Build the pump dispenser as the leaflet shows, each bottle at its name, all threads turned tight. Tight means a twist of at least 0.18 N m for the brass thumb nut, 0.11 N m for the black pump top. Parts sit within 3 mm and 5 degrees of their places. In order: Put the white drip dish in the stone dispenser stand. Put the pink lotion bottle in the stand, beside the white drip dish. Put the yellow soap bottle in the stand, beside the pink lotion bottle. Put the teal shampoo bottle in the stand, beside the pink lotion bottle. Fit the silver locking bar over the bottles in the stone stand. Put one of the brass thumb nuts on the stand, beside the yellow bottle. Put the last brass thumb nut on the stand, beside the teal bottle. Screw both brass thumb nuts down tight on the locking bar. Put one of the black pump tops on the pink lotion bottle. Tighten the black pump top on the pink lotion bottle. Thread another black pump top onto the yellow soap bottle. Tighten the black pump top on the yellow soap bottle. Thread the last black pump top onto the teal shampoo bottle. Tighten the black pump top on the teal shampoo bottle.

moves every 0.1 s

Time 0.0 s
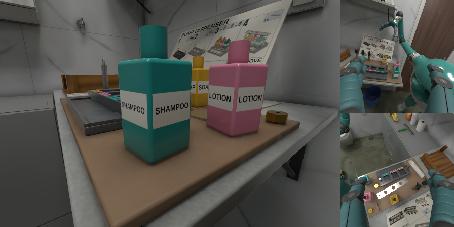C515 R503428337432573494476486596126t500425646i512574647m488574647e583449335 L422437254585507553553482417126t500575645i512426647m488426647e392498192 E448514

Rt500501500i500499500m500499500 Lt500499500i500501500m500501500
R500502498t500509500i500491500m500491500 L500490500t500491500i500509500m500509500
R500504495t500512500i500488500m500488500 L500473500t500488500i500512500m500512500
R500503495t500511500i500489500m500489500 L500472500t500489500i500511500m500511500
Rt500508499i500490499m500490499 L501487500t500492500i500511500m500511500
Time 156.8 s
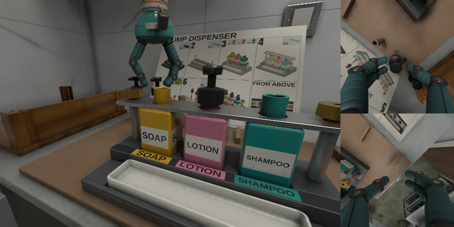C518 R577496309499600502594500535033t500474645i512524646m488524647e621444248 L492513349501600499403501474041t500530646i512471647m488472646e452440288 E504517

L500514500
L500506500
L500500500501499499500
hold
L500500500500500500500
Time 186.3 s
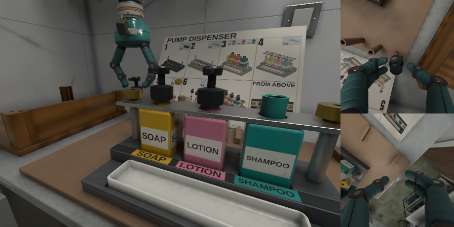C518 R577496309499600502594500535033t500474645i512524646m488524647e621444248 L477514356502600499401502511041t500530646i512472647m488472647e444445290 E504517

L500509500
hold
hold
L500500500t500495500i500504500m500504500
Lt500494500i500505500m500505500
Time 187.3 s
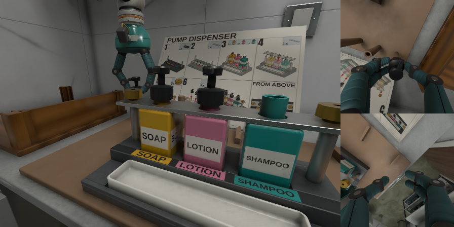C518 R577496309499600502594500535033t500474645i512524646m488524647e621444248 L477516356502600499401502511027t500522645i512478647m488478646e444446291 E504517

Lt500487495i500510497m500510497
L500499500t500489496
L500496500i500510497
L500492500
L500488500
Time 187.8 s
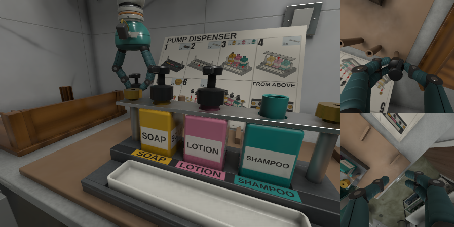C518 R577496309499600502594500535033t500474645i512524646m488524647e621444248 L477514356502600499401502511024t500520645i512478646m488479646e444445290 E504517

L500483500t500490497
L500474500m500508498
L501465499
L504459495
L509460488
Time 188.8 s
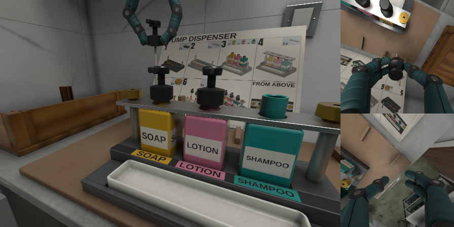C518 R577496309499600502594500535033t500474645i512524646m488524647e621444248 L494488333501600499401501512024t500521645i512479646m488479646e445423279 E504517

L534492457
L534491456
L534491456
L534492456
L534493457
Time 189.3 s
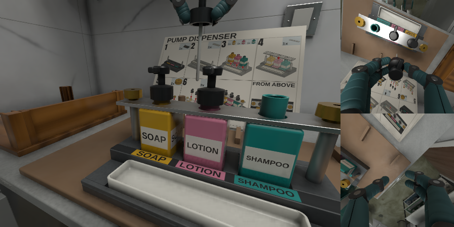C518 R577496309499600502594500535033t500474645i512524646m488524647e621444248 L513484309501600499401501512025t500521645i512479646m488479646e450412270 E504517

L534494456
L533496457
L528500464
L521504473
L512504485
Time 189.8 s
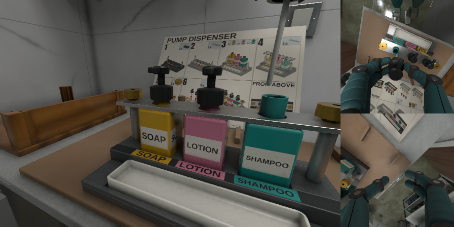C518 R577496309499600502594500535033t500474645i512524646m488524647e621444248 L527483290501600499401501512025t500521645i512479646m488479646e460408262 E504517

hold
L500500500500500499500
hold
hold
L500508499
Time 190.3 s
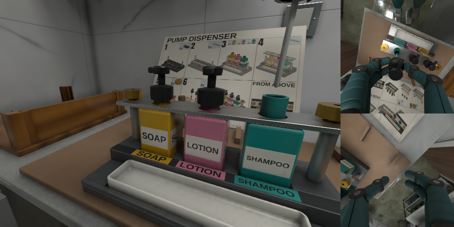C518 R577496309499600502594500535033t500474645i512524646m488524647e621444248 L528483290502600499401502511025t500521645i512479646m488479646e460407262 E504517

L500518498
L499524499500500501500
L499526501
L500527501
L500526501
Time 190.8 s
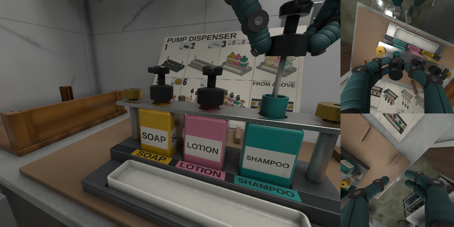C518 R577496309499600502594500535033t500474645i512524646m488524647e621444248 L527497290501600499401501511025t500521645i512479646m488479646e462410264 E504517

L499525501
L499521501
L500512500
hold
hold
L500500500
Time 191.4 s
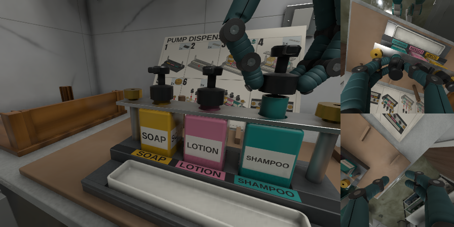C518 R577496309499600502594500535033t500474645i512524646m488524647e621444248 L527504290501600499401501511025t500521645i512479646m488479646e464413267 E504517

L500500500501501501500
L503501500501501506500
L505502499501500510500
L504504499501499508500
L501503500
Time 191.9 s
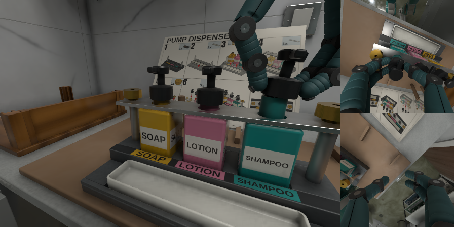C518 R577496309499600502594500535033t500474645i512524646m488524647e621444248 L528506290490600501401490511025t500521645i512479646m488479646e471415265 E504517

L497502500500500499500
L496501500
L496501501500500498500
L497501501500500497500
L497501500499500497500
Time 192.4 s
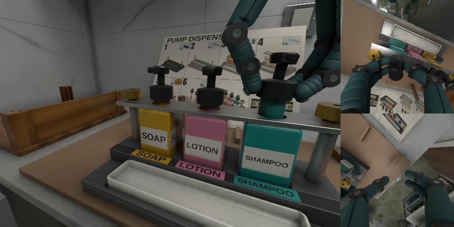C518 R577496309499600502594500535033t500474645i512524646m488524647e621444248 L527506290494600500401494512025t500521645i512479646m488479646e469414265 E504517

L498501500499500496500
L499501500499500495500
L500501500500500496500
L501501500500500498500
hold
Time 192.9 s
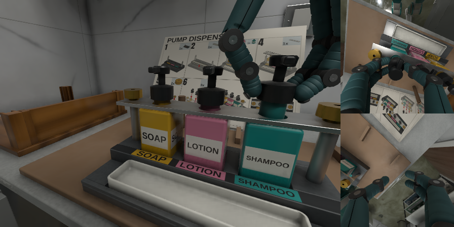C518 R577496309499600502594500535033t500474645i512524646m488524647e621444248 L527507290501600499401501512025t500521645i512479646m488479646e465414267 E504517

L501501500
hold
hold
hold
L500500500500499500500
L500500500500498500500
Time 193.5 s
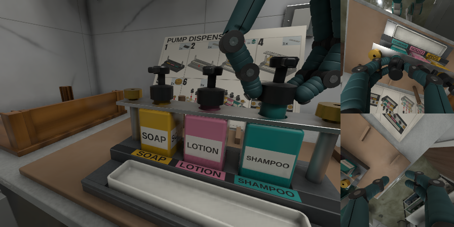C518 R577496309499600502594500535033t500474645i512524646m488524647e621444248 L527507290501600499401501511025t500521645i512479646m488479646e465414267 E504517

L500502500
L500504500
hold
L500501500500504500500
L500501500500523500500
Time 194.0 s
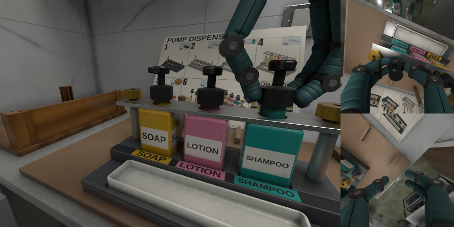C518 R577496309499600502594500535033t500474645i512524646m488524647e621444248 L527508290501600499401501516025t500521645i512479646m488479646e465414267 E504517

L500501500500543500500
L500501500500552500500
L500501501500554500500
L501502501500555500500t500492498i500509497
L501502500500555500500
